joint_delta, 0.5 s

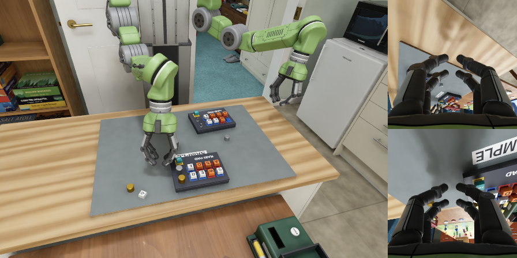R joints -14 25 20 65 133 116 77, 653 -92 59, 29 -8 -95, 23 97 -1, 14, tips 18 -15 146, 18 15 147, -18 15 147, -18 -15 146. L joints 34 -11 75 49 134 149 -56, 469 388 112, 13 -20 -97, 84 54 0, 14, tips 18 15 147, 18 -15 147, -18 -15 147, -18 15 147. Torso joints 728. Base. Camera 1118 -107 546, -76 18 -63, 20 98 4

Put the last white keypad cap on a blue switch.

R556771330245561304735500i500500500m500500500r500500500 L501498502500499501498501t500501500i500500500m500500500r500500501 B500500500
